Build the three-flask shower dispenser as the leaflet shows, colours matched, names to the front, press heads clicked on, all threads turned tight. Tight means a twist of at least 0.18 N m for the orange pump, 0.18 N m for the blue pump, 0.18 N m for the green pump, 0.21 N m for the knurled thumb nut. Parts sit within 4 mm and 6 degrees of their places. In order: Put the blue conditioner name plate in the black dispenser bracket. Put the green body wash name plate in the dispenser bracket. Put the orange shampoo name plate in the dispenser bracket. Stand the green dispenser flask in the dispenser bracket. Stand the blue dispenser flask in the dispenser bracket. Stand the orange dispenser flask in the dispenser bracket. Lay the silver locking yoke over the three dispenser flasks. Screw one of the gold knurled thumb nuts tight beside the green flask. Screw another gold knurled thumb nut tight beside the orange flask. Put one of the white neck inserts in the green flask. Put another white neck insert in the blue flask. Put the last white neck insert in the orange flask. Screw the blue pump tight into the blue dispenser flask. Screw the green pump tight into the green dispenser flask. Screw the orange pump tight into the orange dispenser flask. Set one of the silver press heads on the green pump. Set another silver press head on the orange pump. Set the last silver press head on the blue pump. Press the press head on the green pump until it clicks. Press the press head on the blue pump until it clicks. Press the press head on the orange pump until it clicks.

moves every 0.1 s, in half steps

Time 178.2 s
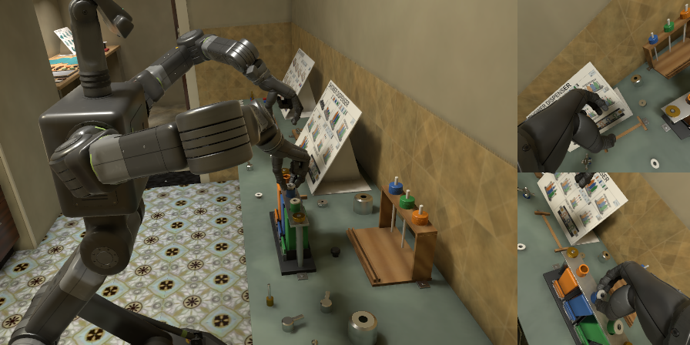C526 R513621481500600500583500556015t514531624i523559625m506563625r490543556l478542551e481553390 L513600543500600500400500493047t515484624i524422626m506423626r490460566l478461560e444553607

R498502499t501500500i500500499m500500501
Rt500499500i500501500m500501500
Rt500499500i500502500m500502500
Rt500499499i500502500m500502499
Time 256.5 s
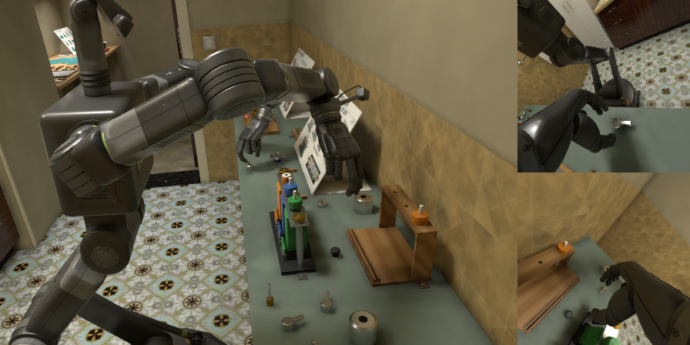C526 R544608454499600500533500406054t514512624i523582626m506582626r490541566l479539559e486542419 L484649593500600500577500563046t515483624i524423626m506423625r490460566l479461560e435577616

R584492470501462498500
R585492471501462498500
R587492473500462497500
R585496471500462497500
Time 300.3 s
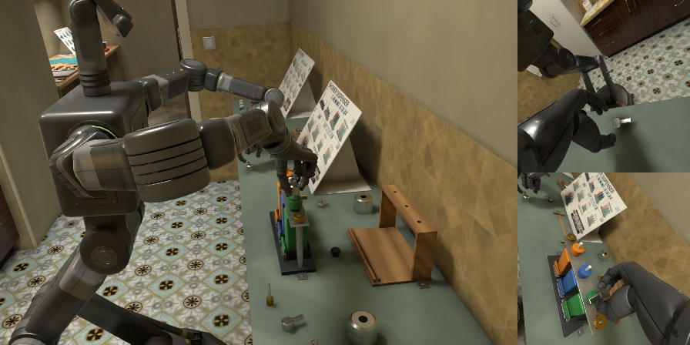C526 R514614463501600500569499572021t513529624i524564625m505565625r490543556l478542551e468553372 L484649593500600500587500549046t515483624i524423626m506423625r490460566l479461560e437577615

Rt501492500i500509500m500508500r500500503l501498503
Rm501506500r500499504l501497504
R497498497r500498507l500499504
Rt501499501i500501501r500499504l500500502
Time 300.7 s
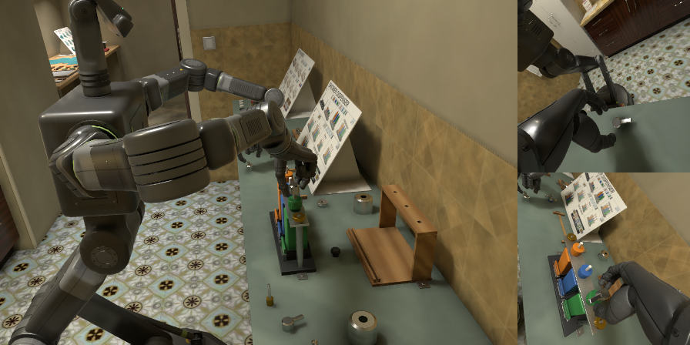C526 R514614463501600500569499572036t514521624i524572625m506572625r490541562l478540555e468553372 L484649593500600500587500549046t515483624i524423626m506423625r490460566l479461560e437577615

Rr500501504l501500502
R500498497r500500502l501500502
Rr500500502
Rl500500502
Rr500499501
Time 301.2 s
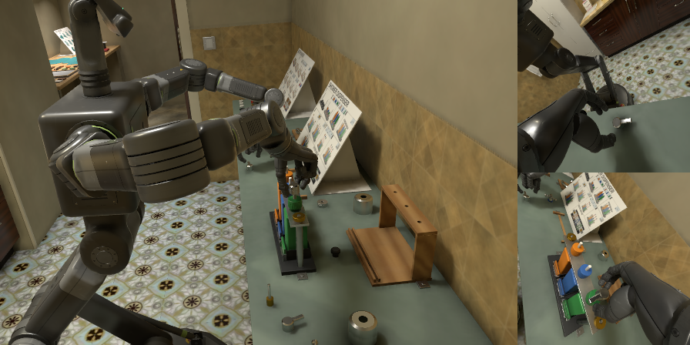C526 R514614463501600500569499572035t515522625i524572626m506572625r490541565l478539558e468553372 L484649593500600500587500549046t515483624i524423626m506423625r490460566l479461560e437577615

Ri500501500r500499501
Rl501500501
Rr500500501
R497494497 L496510502t500494500i500506500m500505500
R497486497 L491536508500502500500t500489500i500511500m500511500
R498476499 L491550511t500488500i500513500m500512500
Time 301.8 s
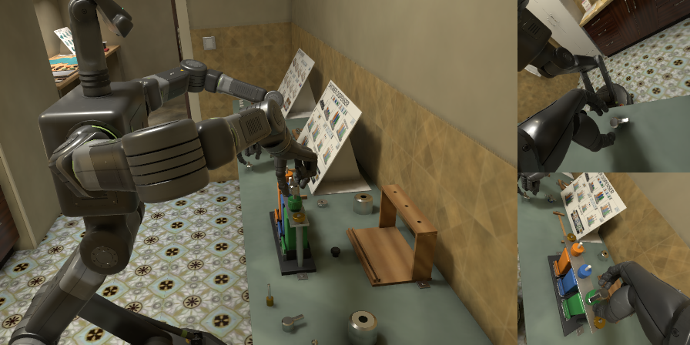C526 R514613463501600500569499572036t515522625i524573626m506572625r490540566l479539559e467553372 L484651593500600500587500549041t515481624i524425626m506425625r490460566l479461560e437579615

R500468500 L493540505t500489500i500512500m500513500
R498464499 L497524500t500496500m500506500
R498466499 L498508499t500497500m500505500
R498470499 Lt501492497i499505498m500503498r500500499l500500499
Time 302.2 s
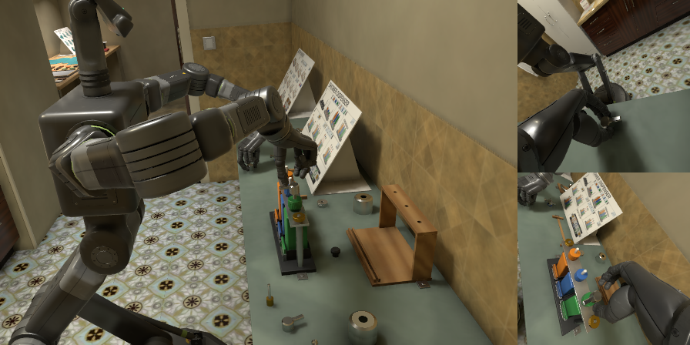C526 R514606463501600501569499572036t515522625i524573626m506572625r490540566l479539559e466551372 L483659595500600500587500549019t515472625i524438626m506437626r490460566l479461560e438581614

R498476499 Lt502480493i498509496m499507496r500500497l500500497
R498484499 Lt503472489i498514495m499511494
Li498514495r500500497
Li498515495m500512495r500500497l501499498
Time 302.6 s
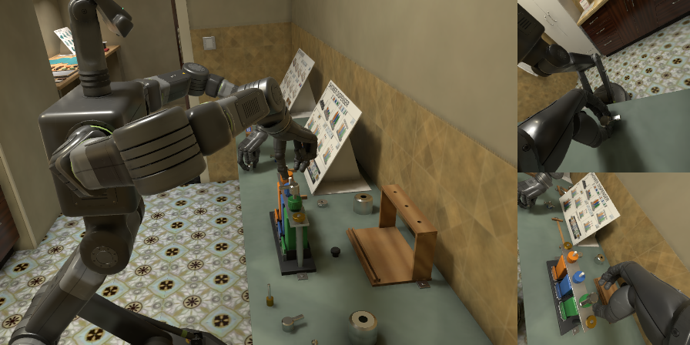C526 R514603463501600500569499572036t515522625i524573626m506572625r490540566l479539559e466550372 L483659595500600500587500549015t515468624i524438626m506438625r490460563l479461557e438581614

Li497516494l501499498
Lr500500497l501499498
Lr500499497l500500498
hold
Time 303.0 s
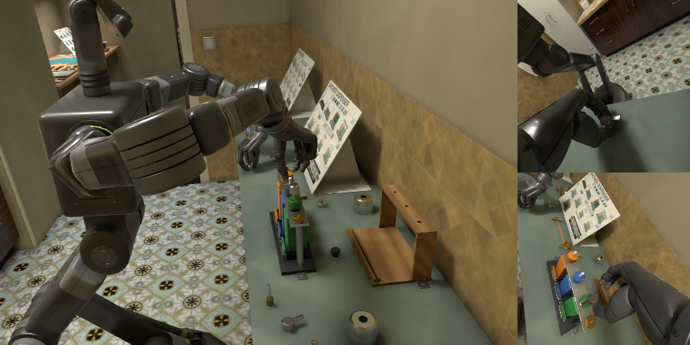C526 R514603463501600500569499572036t515522625i524573626m506572625r490540566l479539559e466550372 L483659595500600500587500549015t515469624i524438626m506438625r490460560l479460555e438581614

Lr500499497l500500498
hold
R496494492500504500500t500496500i500504500m500504500 L498490499
R496488479500510500500t500495500i500505500m500505500 L498472496r500499499l500499498
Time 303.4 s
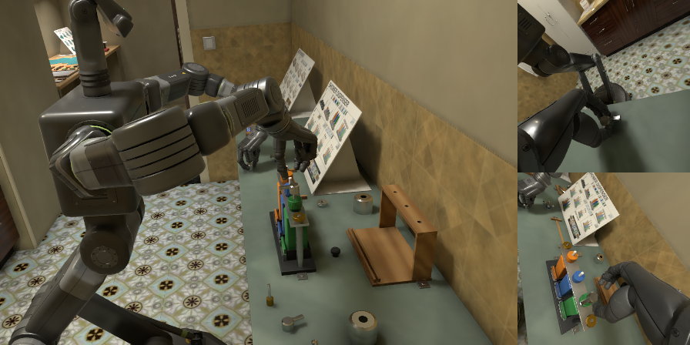C526 R514602462501600500570499572037t515521625i524573626m506573625r490540566l479539559e466550372 L483659595500600500587500549015t515469624i524438626m506438625r490459557l478460552e438581614

R492488468498518499500 L502454488500496500500
R490500461500530500500 L507442472500488500500
R491512457500542500500m500501500e477494484 L511438455500478500500r499499499e500478500
R493518455500550500500 L516442439500470500500e504476498
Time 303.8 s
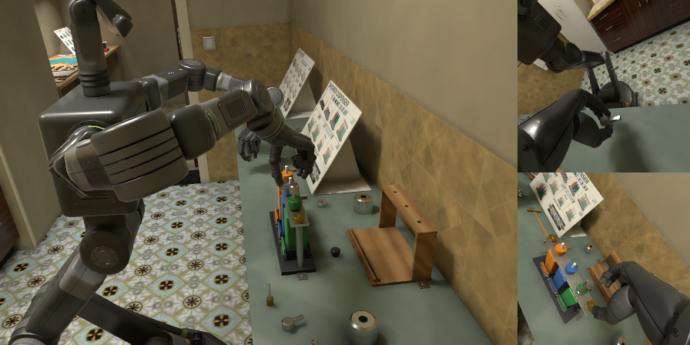C526 R512603454501600500586499551045t515517625i524578626m506577625r490540566l479539559e461549368 L485646588500600500581500559015t515469624i524438626m506438625r490458556l478459551e437577615

R493520455500554500500 L520448428500466500500
R491524457500554500500 L521456424500464500500
R491524457500556500500 L523460421500464500500
R493524455500556500500 L524462419500464500500
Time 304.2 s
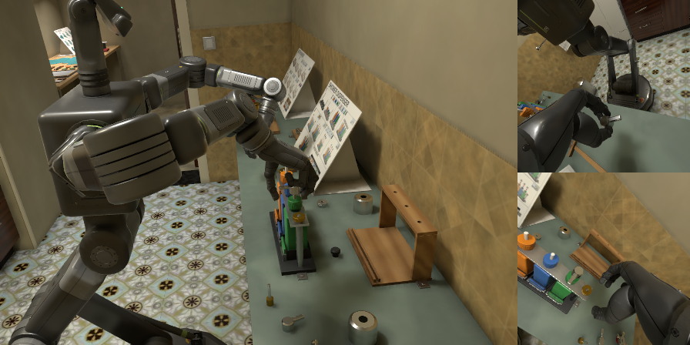C526 R511608444501600500599499512046t515517625i524578626m506577625r490540566l479539559e459549367 L490637571500600501563499578015t515469624i524438626m506438625r490457556l478459551e438574614

R493524455500556500500 L523462418500464500500
R491524457499556502500 L522462420498464499500e513484493
R491524457499556502500e513494513 L522462420498462499500e515480494
R492524460498554499500e514492514 L520464421500464500500e517482488
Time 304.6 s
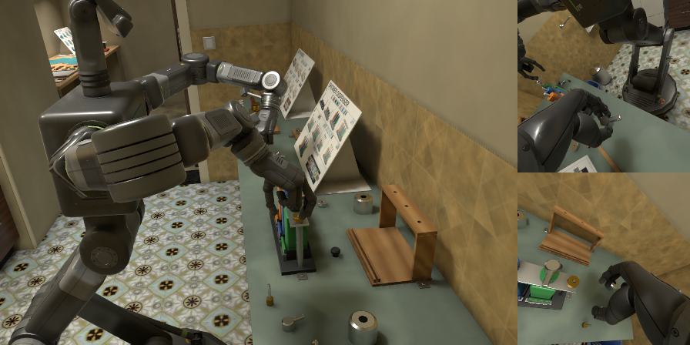C526 R509614435500600500596500471046t515517625i524578626m506577625r490540566l479539559e461550368 L495629554500600501539499592015t515469624i524438626m506438625r490457556l478459551e442571612

R492522460498554499500e516496515 L522464420500464500500e520482485
R491524457499554502500e516502513 L523466421498464499500e523482485
R491526457499556502500e515502510 L523464421498464499500e524480483
R491524457500556500500 L522462420498464499500e526478480
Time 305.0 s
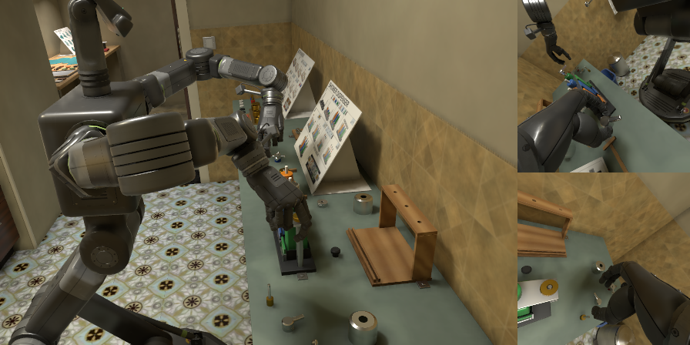C526 R508619427500600499579500439046t515517625i524578626m506577625r490540566l479539559e464550370 L499623538500600501517499599015t515469624i524438626m506438625r490457556l478459551e447567609

R491524457500556500500 L522462420498462499500e526472477
R493526458500556500500 L522462420500462500500e531466471
R493528461500554500500 L522464420500464500500e533460465
R492530462500554500500 L523462421498464499500e530454463
